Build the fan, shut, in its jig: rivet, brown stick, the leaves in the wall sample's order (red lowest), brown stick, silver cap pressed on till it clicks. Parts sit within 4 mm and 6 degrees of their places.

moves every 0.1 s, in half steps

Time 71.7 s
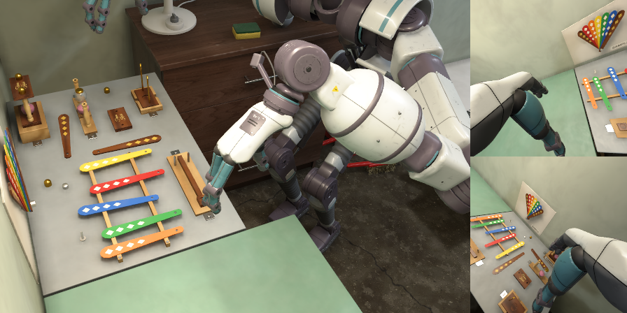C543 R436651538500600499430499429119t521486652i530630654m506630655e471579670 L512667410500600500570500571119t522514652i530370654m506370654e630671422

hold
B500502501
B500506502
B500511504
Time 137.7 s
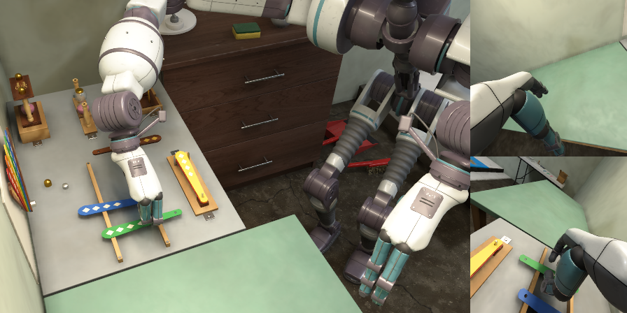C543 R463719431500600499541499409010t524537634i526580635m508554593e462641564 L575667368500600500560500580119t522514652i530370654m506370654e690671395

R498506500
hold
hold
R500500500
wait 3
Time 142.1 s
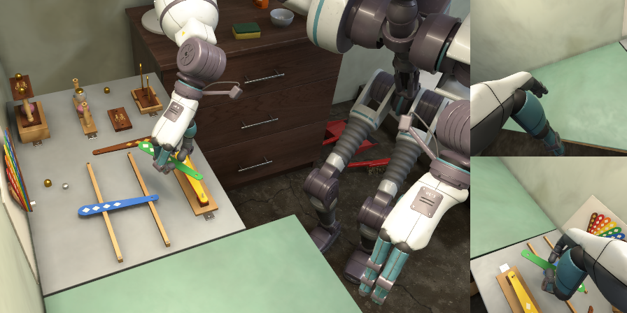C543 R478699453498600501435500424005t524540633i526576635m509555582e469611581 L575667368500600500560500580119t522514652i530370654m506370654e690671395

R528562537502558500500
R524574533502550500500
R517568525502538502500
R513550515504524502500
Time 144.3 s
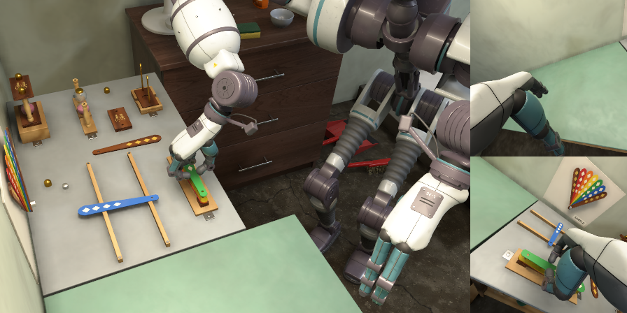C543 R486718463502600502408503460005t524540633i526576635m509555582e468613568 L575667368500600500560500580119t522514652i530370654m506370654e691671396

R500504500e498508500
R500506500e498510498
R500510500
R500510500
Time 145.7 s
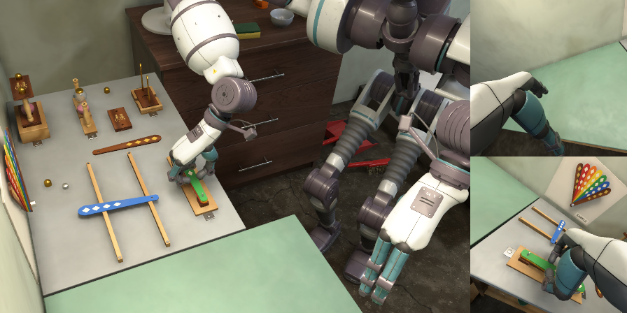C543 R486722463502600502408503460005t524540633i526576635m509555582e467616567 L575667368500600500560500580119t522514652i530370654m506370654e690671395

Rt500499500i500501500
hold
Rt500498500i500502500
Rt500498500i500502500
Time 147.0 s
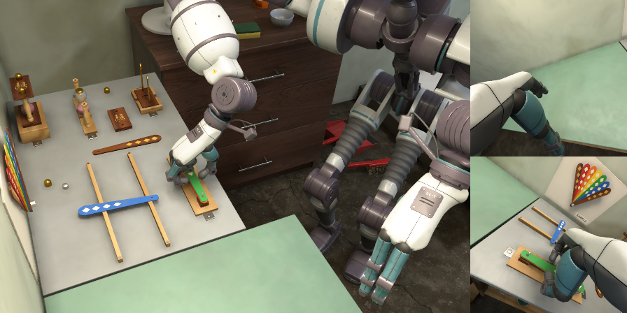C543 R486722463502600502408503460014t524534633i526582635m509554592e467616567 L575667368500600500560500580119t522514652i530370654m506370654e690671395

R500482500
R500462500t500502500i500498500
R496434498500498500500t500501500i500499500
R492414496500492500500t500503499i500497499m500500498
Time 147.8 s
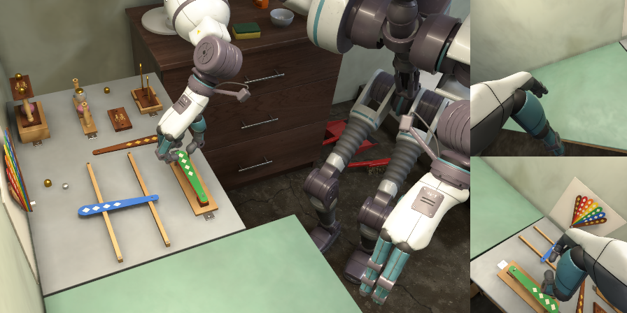C543 R479698459500600503423502436010t524536633i526579635m509554592e469610581 L575667368500600500560500580119t522514652i530370654m506370654e691671395

R443496475498442500500t500501500
R443500475498440500500
R443502475498442498500
R445504477496444498500
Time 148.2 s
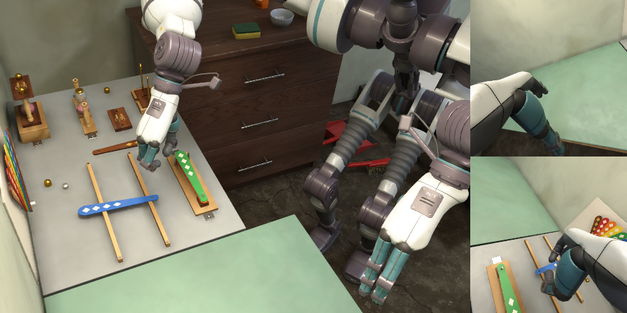C543 R467697454499600502457502410010t524537633i526579635m509554593e468616588 L575667368500600500560500580119t522514652i530370654m506370654e690671395

R447512476496446498500e488536505
R449522478498448498500e486542493
R451538478498448498500e483550481
R453554478498448500500e481560473
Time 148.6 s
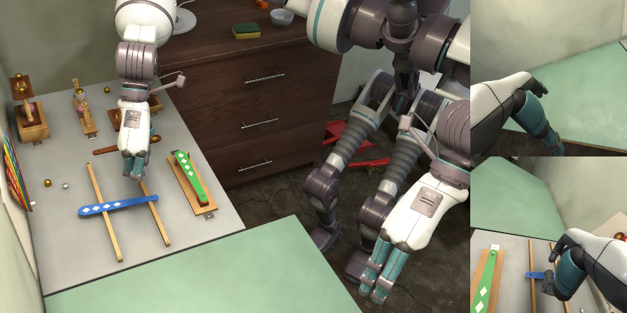C543 R456703449499600501495501400010t524537633i526579635m509554593e465624586 L575667368500600500560500580119t522514652i530370654m506370654e690671395

R453568480498450500500
R457574482498456498500
R465570484498462498500
R477550489498474500500
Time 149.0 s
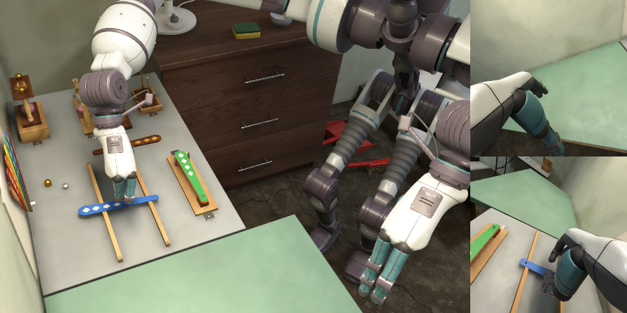C543 R448718445500600500525500403010t524537633i526579635m509554593e462637578 L575667368500600500560500580119t522514652i530370654m506370654e691671396

R488528495498486500500
R494512498500494502500
hold
hold
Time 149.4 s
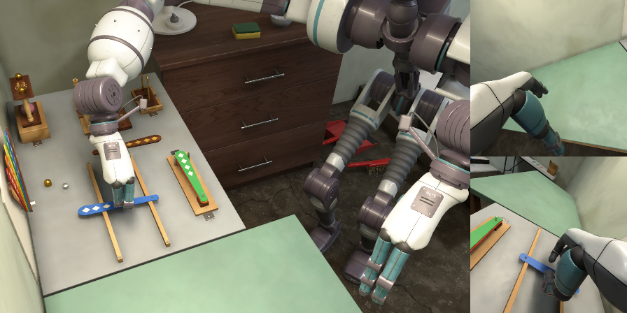C543 R446720444499600499529500404010t524537633i526579635m509554593e461641575 L575667368500600500560500580119t522514652i530370654m506370654e691671396

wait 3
R500500500
hold
hold
R500504500
R500510500
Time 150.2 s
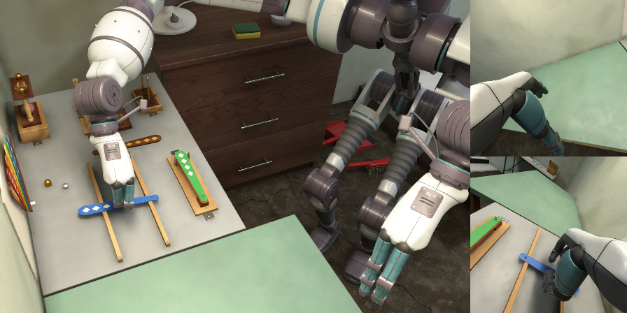C543 R446721444499600499529500404010t524537633i526579635m509554593e461641575 L575667368500600500560500580119t522514652i530370654m506370654e691671396

R500520500500498498500
R500526500
R500522500
R500514500
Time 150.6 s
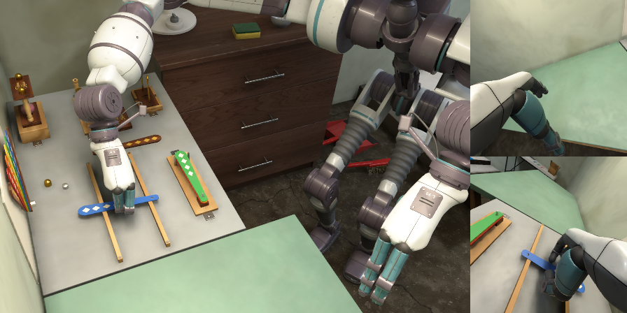C543 R446725444500600500530499405010t524537633i526579635m509554593e461643574 L575667368500600500560500580119t522514652i530370654m506370654e691671396

hold
R500502500
Rt500501500i500499500
Rt500504500i500495500
Rt500504500
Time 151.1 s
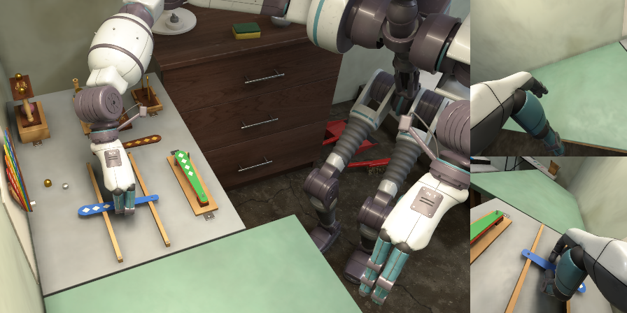C543 R446726444500600499530499405008t524538633i526578635m509554593e461643574 L575667368500600500560500580119t522514652i530370654m506370654e691671396

Rt500504500i501495500
Rt500500499i500499499
Rt500501498i500498498m500500498
Rm500499496
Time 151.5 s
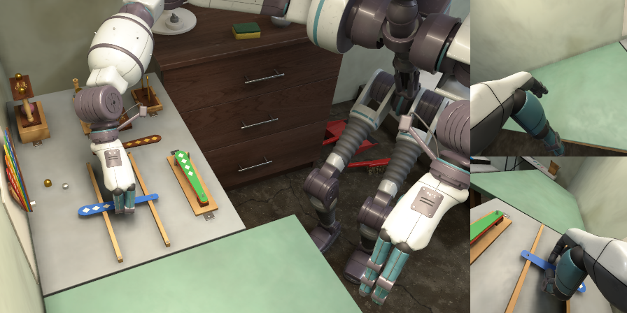C543 R446726444500600499530499405006t524539633i527575635m509554592e461643574 L575667368500600500560500580119t522514652i530370654m506370654e691671396

Rt501503499i501497499
Rm500500496
Rm500500496
Ri500497499m500500496
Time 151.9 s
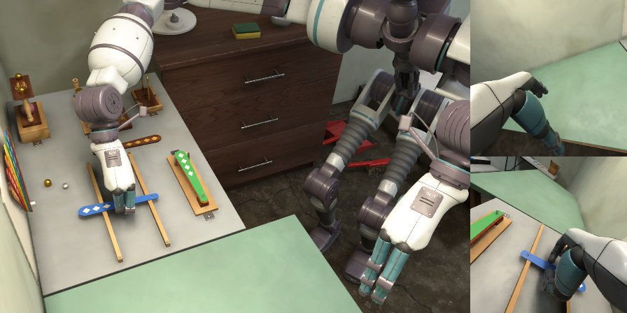C543 R446726444500600499530499405005t524539633i527575635m509554587e461643574 L575667368500600500560500580119t522514652i530370654m506370654e691671396

R500498500m500500497
R500488500
R500474500500502500500m500501498
R506458502500508500500
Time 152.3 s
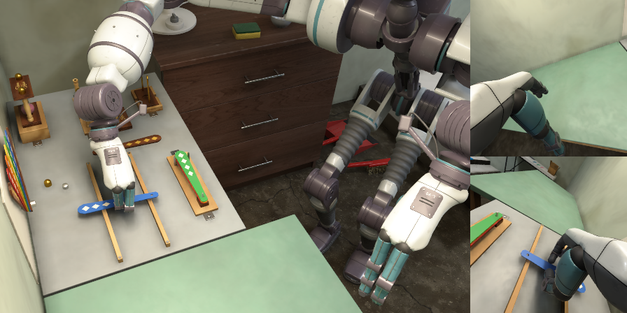C543 R446723444500600499529499404005t524539633i527575635m509554583e461642575 L575667368500600500560500580119t522514652i530370654m506370654e691671396

R514448505500514502500
R525460511500526502500
R535480516500538500500
R539494518500542500500
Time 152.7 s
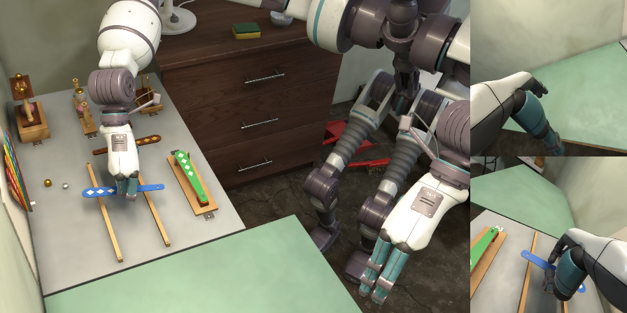C543 R451715447500600500511500401006t524539633i527575635m509555583e462633581 L575667368500600500560500580119t522514652i530370654m506370654e691671396

R539496518500544502500
R539498516500544502500e513454515
R539500516500544502500e509474512
R539502518502544500500e501502516
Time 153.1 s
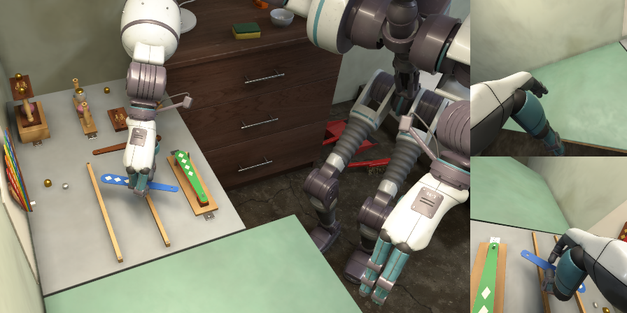C543 R460715450499600500479500402006t524539633i527575635m509555583e465624585 L575667368500600500560500580119t522514652i530370654m506370654e690671395

R539498518502546500500e497516514
R545500520502552502500e496512502
R549498520500558502500e499498486
R553498522500560502500
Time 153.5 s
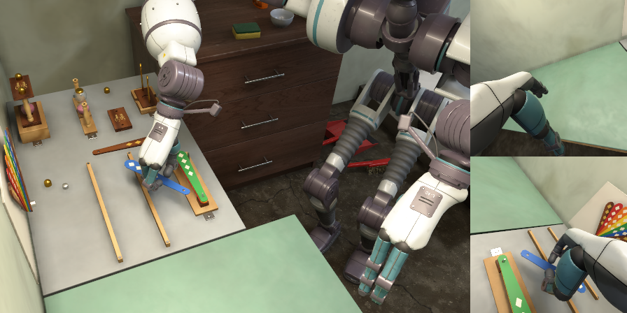C543 R469715455499600501444500417006t524539633i527575635m509555583e464626586 L575667368500600500560500580119t522514652i530370654m506370654e690671395

R553500522502560502500
R551502522502556502500
R545504520502550502500
R535508514504540500500
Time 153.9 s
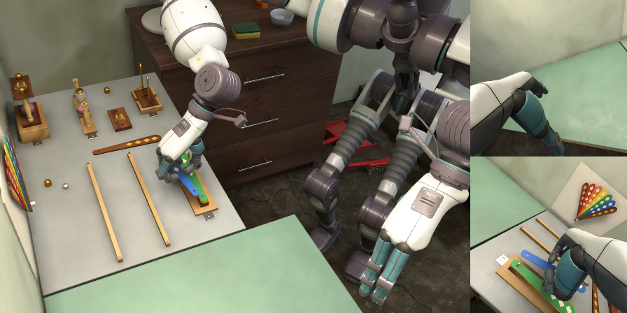C543 R479715459499600501418499443006t524539633i527575635m509555583e465622577 L575667368500600500560500580119t522514652i530370654m506370654e690671395

R522508509504526500500
R512508505504514500500
hold
R502502500
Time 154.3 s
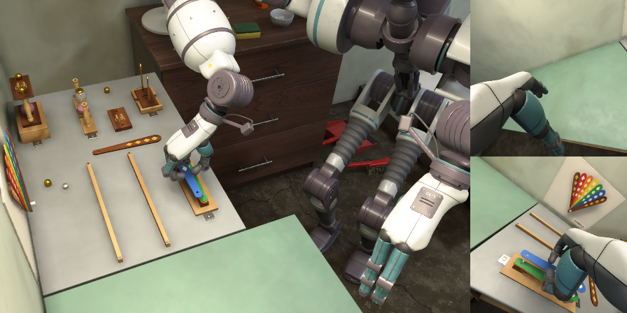C543 R483716461499600502409500458006t524539633i527575635m509555583e465621571 L575667368500600500560500580119t522514652i530370654m506370654e690671395

hold
hold
hold
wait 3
R502500502
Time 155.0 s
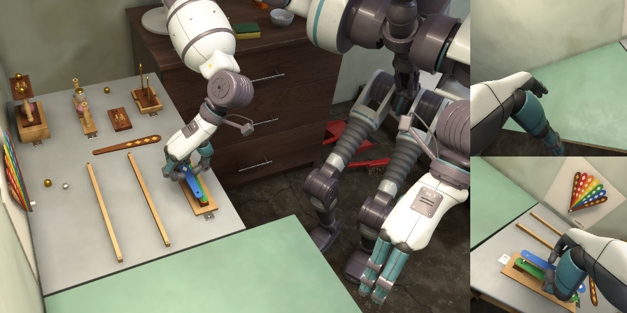C543 R483717461499600503409500458006t524539633i527575635m509555583e466621571 L575667368500600500560500580119t522514652i530370654m506370654e690671395

R504500502498502500500
R506502504498502498500
R508502506498502498500
R508502506498502498500
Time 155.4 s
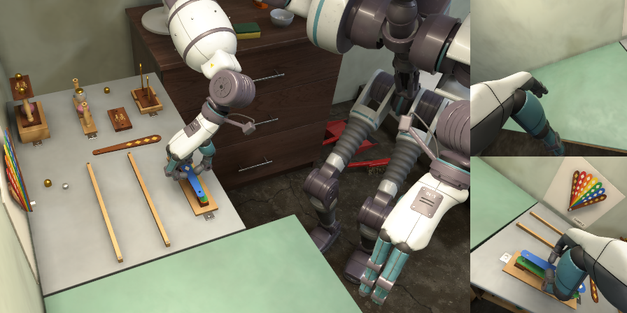C543 R485717462500600501409501459006t524539633i527575635m509555583e465621571 L575667368500600500560500580119t522514652i530370654m506370654e690671395

R510502506498502498500
R508502504498502498500
R506502502
R502502502
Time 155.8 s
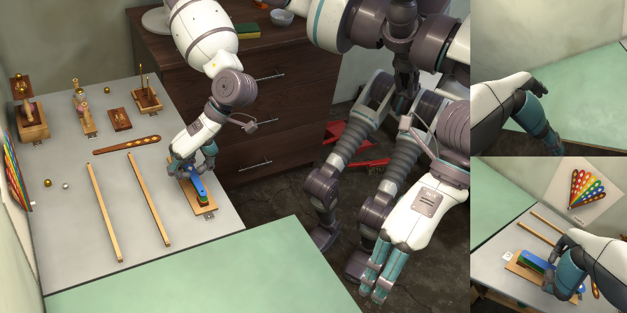C543 R486717463501600500408501460006t524539633i527575635m509555583e465622572 L575667368500600500560500580119t522514652i530370654m506370654e690671395

R500504502
R500508500
R500510500
R500512500
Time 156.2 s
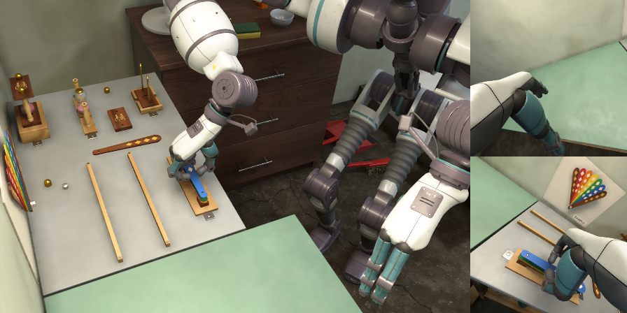C543 R486719463501600500408501460006t524539633i527575635m509555583e465622572 L575667368500600500560500580119t522514652i530370654m506370654e690671395

R500512500
R500510500
R500508500
hold
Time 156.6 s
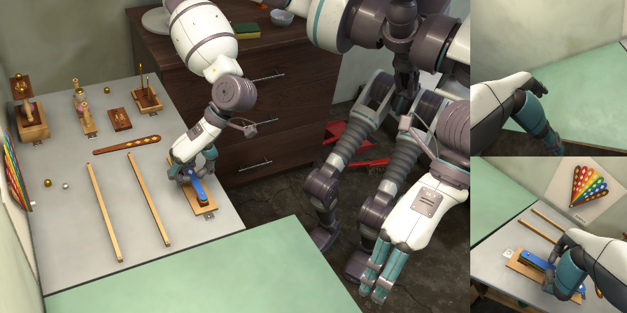C543 R486721463501600500408501460006t524539633i527575635m509555583e465623571 L575667368500600500560500580119t522514652i530370654m506370654e690671395

R500502500
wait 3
Rt500501500i500499500
Rt500499500i500501500
hold
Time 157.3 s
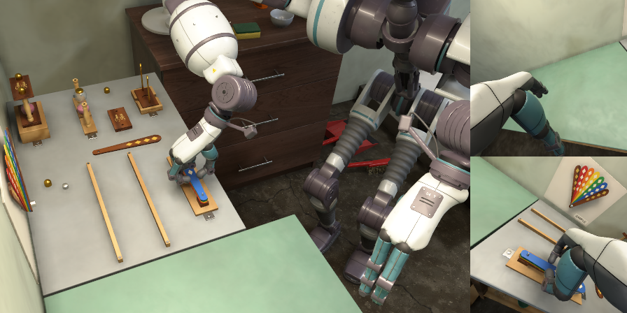C543 R486721463501600500408501460006t524539633i527575635m509555583e465623571 L575667368500600500560500580119t522514652i530370654m506370654e690671395

Rt500499500
Rt500498500i500502500
Rt500496500i499505500m500500503
Ri499505500m500500507
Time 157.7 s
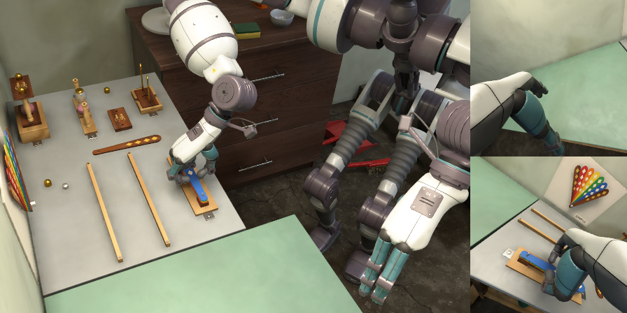C543 R486721463501600500408501460008t524537633i527577635m509555583e465623571 L575667368500600500560500580119t522514652i530370654m506370654e690671395

Ri499504500m500500507
Rm500500506
Ri500501500
Rm500500502
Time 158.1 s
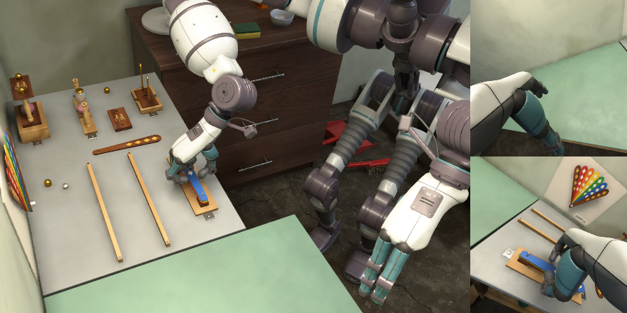C543 R486721463501600500408501460013t524534633i526582635m509554591e465623571 L575667368500600500560500580119t522514652i530370654m506370654e690671395

hold
Rm500500501
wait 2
R500486500
R500468500t500501500i500499500e501494514
R496442502500502498500
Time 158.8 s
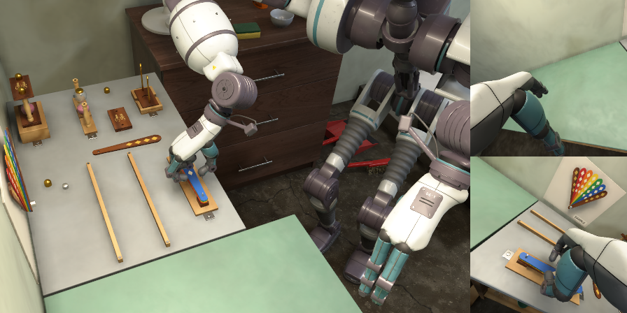C543 R486718463501600500408501460013t524534633i526582635m509554593e465622572 L575667368500600500560500580119t522514652i530370654m506370654e690671395

R492420504500508500500
R481412513500518500500
R467420522500528500500
R451448530500540500500
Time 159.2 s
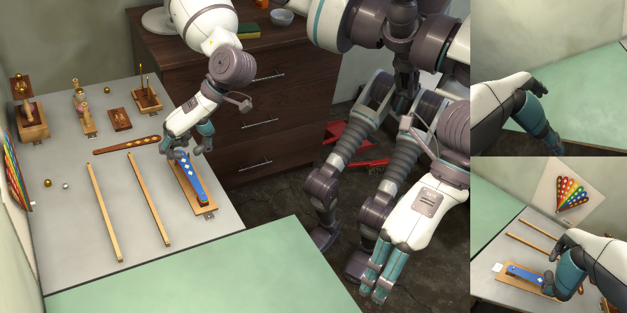C543 R482701466502600499404501471012t524535633i526581635m509554593e467616578 L575667368500600500560500580119t522514652i530370654m506370654e690671395

R440476539502550500500e502496510
R432496543502556502500e498506504
R430502545502560502500
R430502547502560502500
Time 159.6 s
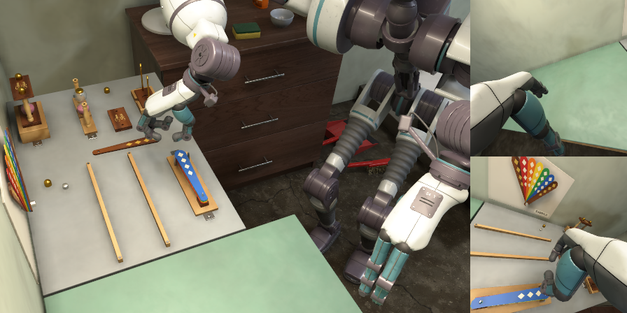C543 R470698473501600498400502505012t524535633i526581635m509554593e467616581 L575667368500600500560500580119t522514652i530370654m506370654e690671395

R430500547502560502500
R428504547502560502500
R428510545504560502500
R428526545504560502500e499500486
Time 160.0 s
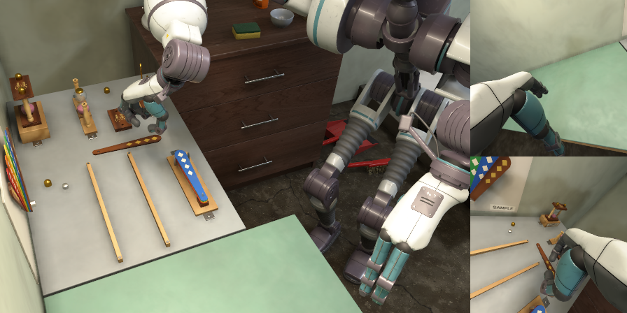C543 R453698484501600498415502552012t524535633i526581635m509554593e467617581 L575667368500600500560500580119t522514652i530370654m506370654e690671395

R430546547502560502500e499500484
R432564545502558502500e493518482
R436576543502554500500
R446580537502544500500
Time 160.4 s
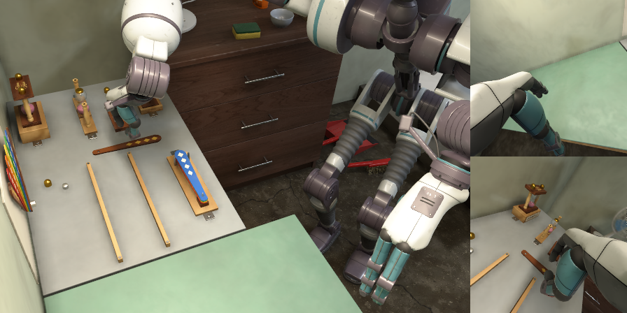C543 R439711494501600499444502583012t524535633i526581635m509554593e466620578 L575667368500600500560500580119t522514652i530370654m506370654e690671395

R459576528502534502500
R479556515502520502500
R492534506500508502500
R498516502500502502500
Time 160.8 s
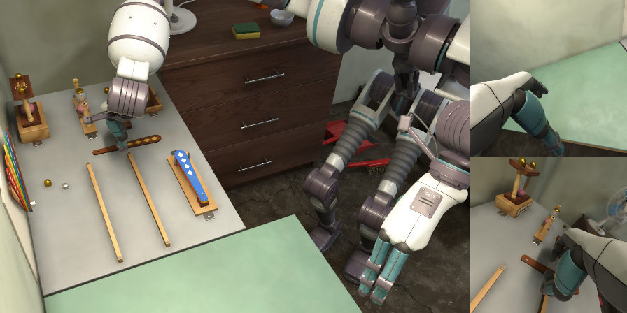C543 R433723498501600499459501591012t524535633i526581635m509554593e464626575 L575667368500600500560500580119t522514652i530370654m506370654e690671395

R498508502
hold
hold
hold
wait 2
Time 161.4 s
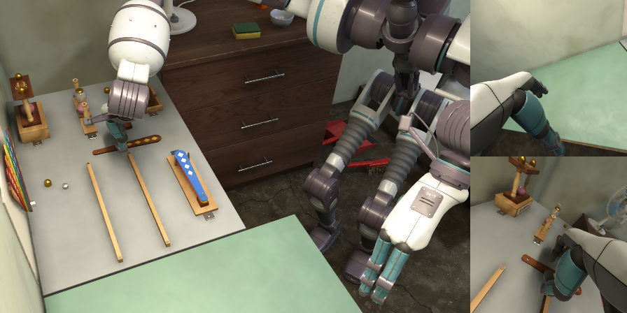C543 R433724498500600500460500591012t524535633i526581635m509554593e464626575 L575667368500600500560500580119t522514652i530370654m506370654e690671395

R500504500
R502510500500502500500
R502520500
R502526500
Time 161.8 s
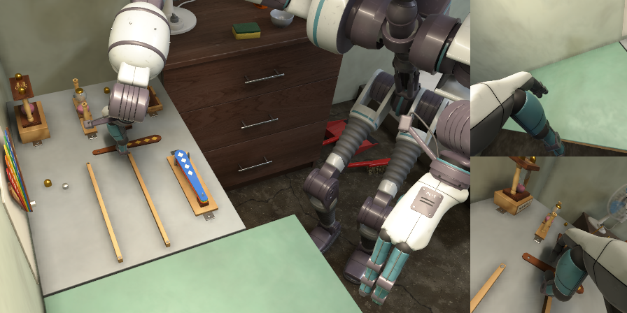C543 R433727498500600500460500592012t524535633i526581635m509554593e464627574 L575667368500600500560500580119t522514652i530370654m506370654e690671395

R500524500
R500516500
hold
hold
Ri500499501
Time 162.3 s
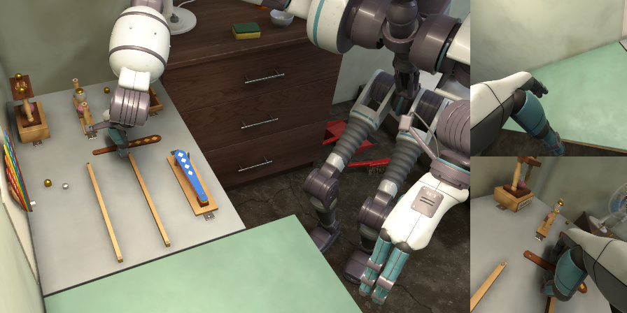C543 R433729498500600500460500592012t524535633i526581634m509554593e463628573 L575667368500600500560500580119t522514652i530370654m506370654e690671395

Rt500504500i501496501
hold
Ri500496501
Rt499502500i500496501
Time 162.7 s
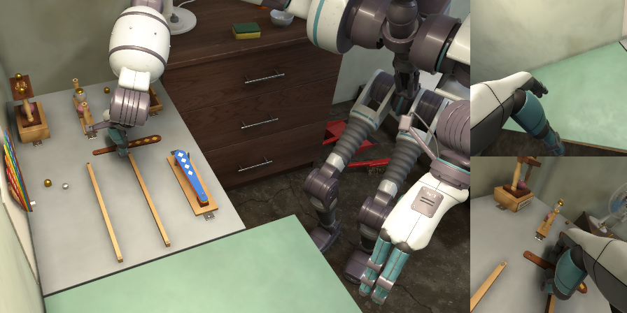C543 R433729498500600500460500592007t525539633i527577635m509554593e464628573 L575667368500600500560500580119t522514652i530370654m506370654e690671395

Rt499502500i500496501
Rt500499499i500499500
Rt500501498i500498498m500500497
Rt500502498i500498498m500499496
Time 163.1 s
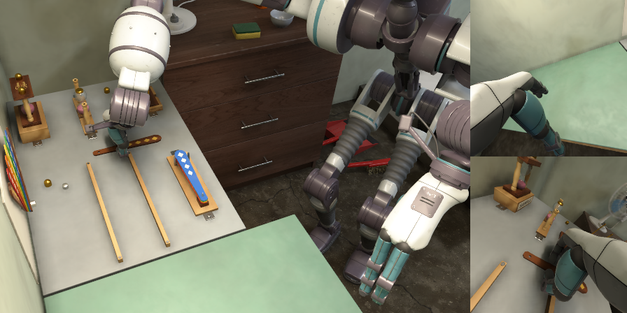C543 R433729498500600500460500592007t525538633i527576634m509554591e463628573 L575667368500600500560500580119t522514652i530370654m506370654e690671395

Rt500504499i500496499m500500496
Rm500500496
Rm500500496
Rm500500496
